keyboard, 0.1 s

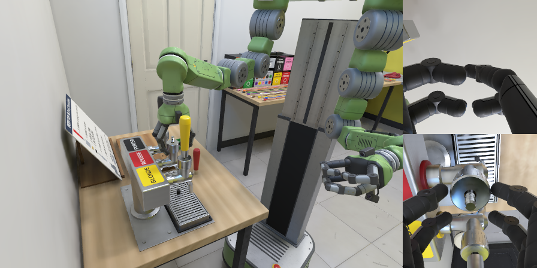R -70 363 629, 1 100 0, 91 -1 42, 46, tips 19 -31 146, 18 31 147, -18 30 146, -18 -30 146. L 298 312 392, -91 16 -39, 32 -35 -88, 0, tips 0 0 147, 18 -11 108, -18 -11 108, -18 11 108. Base. Camera 605, 2 45 89, 100 -4 0

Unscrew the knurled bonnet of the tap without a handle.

R> a4 e12
